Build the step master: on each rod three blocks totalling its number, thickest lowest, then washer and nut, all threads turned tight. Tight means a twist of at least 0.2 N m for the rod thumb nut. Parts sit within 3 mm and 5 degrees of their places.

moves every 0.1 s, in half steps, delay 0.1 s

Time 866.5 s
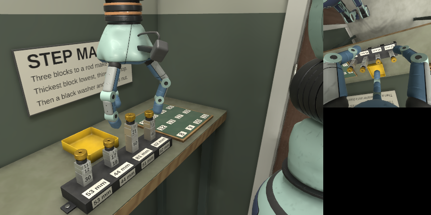C523 R487539347501600500401501484084t500450647i543525647m456525647e564439352

hold
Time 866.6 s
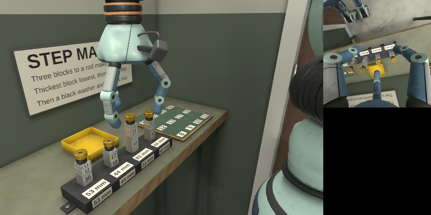C523 R487539347501600500401501484084t500450647i543525647m456525646e564439352

done
